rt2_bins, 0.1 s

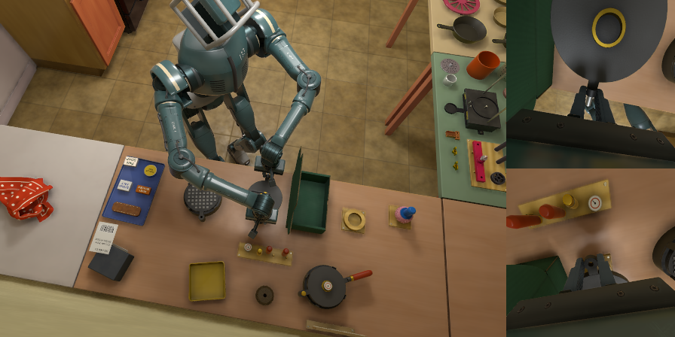R 607 -228 115, 0 1 -100, -75 -67 -1, 25. L 479 -86 117, 1 0 -100, -75 -67 -1, 17. Base. Camera 796 -457 1335, -28 26 -92, 62 78 3

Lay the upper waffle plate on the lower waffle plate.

0 128 128 128 128 128 128 255 128 128 128 128 128 128 255 128 128 128
